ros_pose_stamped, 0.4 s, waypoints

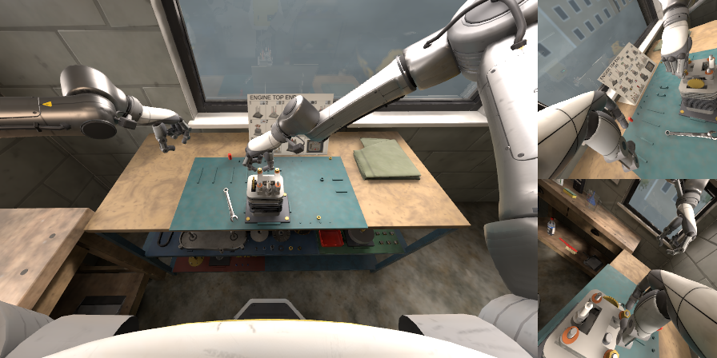R 555 34 210, 1 3 -100, -1 100 3, 8, tips 17 32 122, 18 66 124, 7 47 74, -10 43 65. L 581 288 296, 0 0 -100, -81 58 0, 13, tips 16 -30 123, 18 -72 124, 7 -47 80, -11 -44 71. Base. Head 0 50. Camera 133 2 669, 64 0 -77, 0 -100 0
right_pose: {position: {x: 0.5547, y: 0.0340, z: 0.2104}, orientation: {x: -0.004, y: 1.000, z: 0.017, w: 0.005}}
right_gripper: {position: 0.0081}
right_thumb: {thumb_x: 0.0166, thumb_y: 0.0322, thumb_z: 0.1223}
right_index: {index_x: 0.0183, index_y: 0.0659, index_z: 0.1236}
right_middle: {middle_x: 0.0070, middle_y: 0.0471, middle_z: 0.0736}
right_ring: {ring_x: -0.0103, ring_y: 0.0434, ring_z: 0.0654}
left_pose: {position: {x: 0.5808, y: 0.2876, z: 0.2964}, orientation: {x: 0.458, y: -0.889, z: 0.000, w: 0.002}}
left_gripper: {position: 0.0135}
left_thumb: {thumb_x: 0.0162, thumb_y: -0.0296, thumb_z: 0.1226}
left_index: {index_x: 0.0179, index_y: -0.0717, index_z: 0.1240}
left_middle: {middle_x: 0.0071, middle_y: -0.0468, middle_z: 0.0796}
left_ring: {ring_x: -0.0109, ring_y: -0.0436, ring_z: 0.0712}
base: {forward: 0.0000, left: 0.0000, turn_left: 0.000}
head: {pan: -0.002, tilt: 0.873}

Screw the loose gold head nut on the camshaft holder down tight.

right_pose: {position: {x: 0.5546, y: 0.0337, z: 0.2104}, orientation: {x: -0.090, y: 0.996, z: 0.017, w: -0.002}}
right_gripper: {position: 0.0090}
right_thumb: {thumb_x: 0.0166, thumb_y: 0.0326, thumb_z: 0.1223}
right_index: {index_x: 0.0182, index_y: 0.0676, index_z: 0.1236}
right_middle: {middle_x: 0.0071, middle_y: 0.0470, middle_z: 0.0780}
right_ring: {ring_x: -0.0103, ring_y: 0.0433, ring_z: 0.0701}
left_pose: {position: {x: 0.5806, y: 0.2873, z: 0.2967}, orientation: {x: 0.458, y: -0.889, z: -0.001, w: 0.002}}
left_gripper: {position: 0.0129}
left_thumb: {thumb_x: 0.0163, thumb_y: -0.0295, thumb_z: 0.1226}
left_index: {index_x: 0.0179, index_y: -0.0715, index_z: 0.1239}
left_middle: {middle_x: 0.0071, middle_y: -0.0468, middle_z: 0.0797}
